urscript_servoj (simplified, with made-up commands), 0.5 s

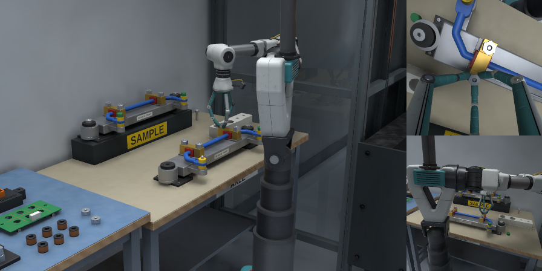R joints 70 85 -69 136 -93 91 164, 298 -292 936, 0 0 -100, 40 91 0, 20, tips 0 -16 199, 14 8 199, -13 9 199. Torso joints 352. Base. Camera -359 1882 1648, 31 -90 -32, -95 -32 0
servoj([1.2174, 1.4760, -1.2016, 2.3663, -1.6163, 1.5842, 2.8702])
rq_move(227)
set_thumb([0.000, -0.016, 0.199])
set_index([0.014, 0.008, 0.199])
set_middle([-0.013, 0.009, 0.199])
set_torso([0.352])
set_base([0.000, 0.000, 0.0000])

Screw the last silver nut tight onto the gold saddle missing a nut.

servoj([1.2890, 1.4779, -1.2733, 2.3655, -1.6103, 1.5777, 2.9093])
rq_move(206)
set_thumb([0.000, -0.024, 0.199])
set_index([0.021, 0.013, 0.200])
set_middle([-0.020, 0.012, 0.199])
set_base([0.000, 0.000, 0.0002])
